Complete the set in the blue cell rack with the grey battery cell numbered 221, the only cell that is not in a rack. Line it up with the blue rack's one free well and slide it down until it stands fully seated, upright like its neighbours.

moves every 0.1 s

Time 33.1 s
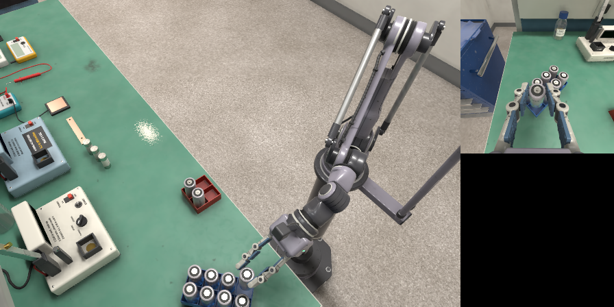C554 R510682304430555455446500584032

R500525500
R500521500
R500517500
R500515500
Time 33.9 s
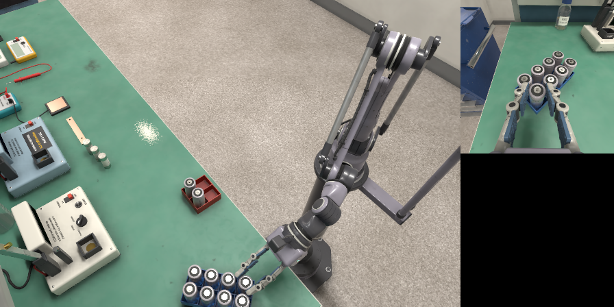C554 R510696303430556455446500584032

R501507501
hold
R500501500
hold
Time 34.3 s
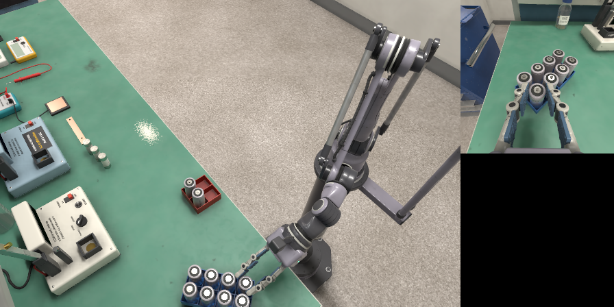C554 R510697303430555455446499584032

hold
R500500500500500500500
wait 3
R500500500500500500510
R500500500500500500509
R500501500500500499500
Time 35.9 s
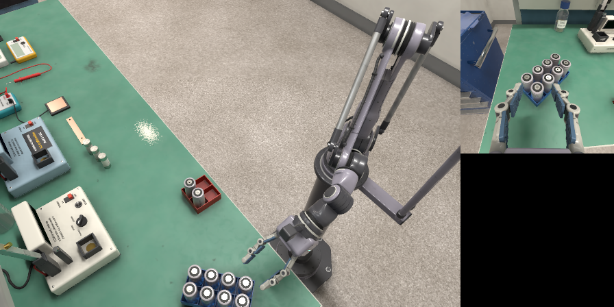C554 R517687308431557456446500584068

R523478516500500501530
R520483513
R514488509
R509493506
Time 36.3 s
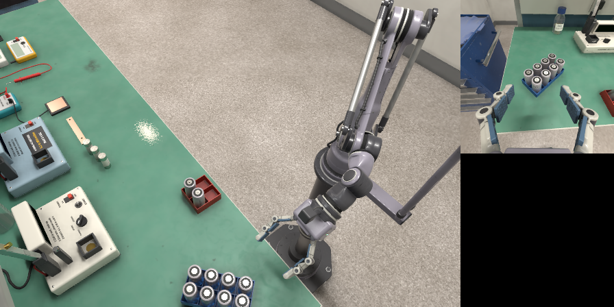C554 R524680313430556456446499584086

R505497503
R501499501
hold
hold
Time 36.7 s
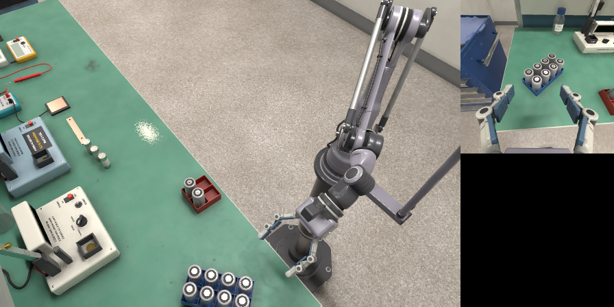C554 R525680313430556455446499584086

hold
hold
hold
hold
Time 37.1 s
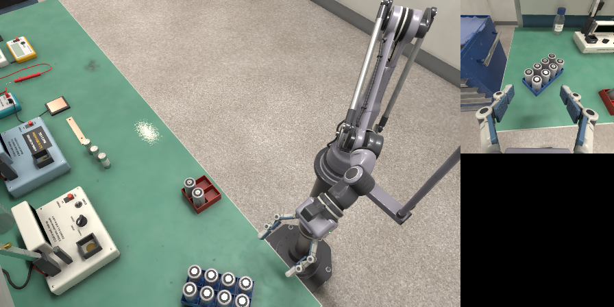C554 R525680313430556455446499584086

hold
hold
hold
hold
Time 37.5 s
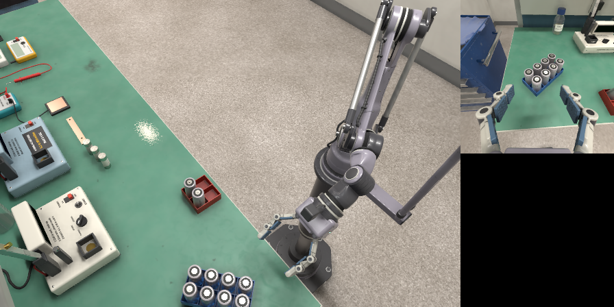C554 R525680313430556455446499584086

done
